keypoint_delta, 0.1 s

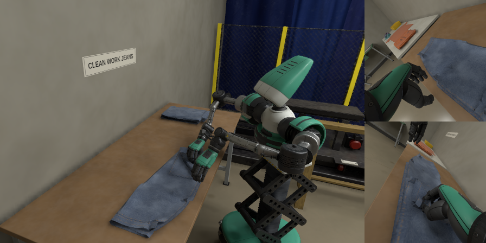R 109 787 1257, -10 97 -22, -62 -23 -75, 0, tips 17 49 120, 23 60 126, 5 57 124, -13 53 122, -27 56 109. L 109 687 985, -7 100 6, 70 1 72, 48, tips 15 -16 124, 21 -78 125, 4 -79 125, -12 -78 122, -28 -81 109. Base. Camera 1620, 1 39 92, 100 -4 0

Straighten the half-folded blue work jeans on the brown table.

R493483495504501505503502505t504527483i496476490m500490496r500500500l500499500 L500500500503500503497500497t500500500i500500500m500500500r500500500l500500500
